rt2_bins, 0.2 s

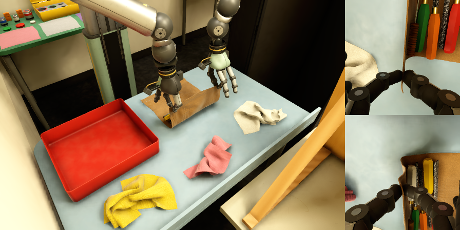R 578 -59 111, 9 6 -99, -100 1 -9, 0, tips 0 -9 145, 23 84 143, 0 6 148, -23 77 145. L 583 166 111, 16 0 -99, -99 3 -16, 0, tips 0 9 144, 23 -78 145, 0 -6 145, -23 -77 145. Base. Camera 1103 -440 714, -58 41 -70, 60 80 -2

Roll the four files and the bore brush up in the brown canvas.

0 126 128 130 128 130 128 255 128 128 128 128 128 128 128 128 128 128 128 128 126 128 129 128 130 128 255 128 128 128 128 128 128 128 128 128 128 128 128 128 128 128
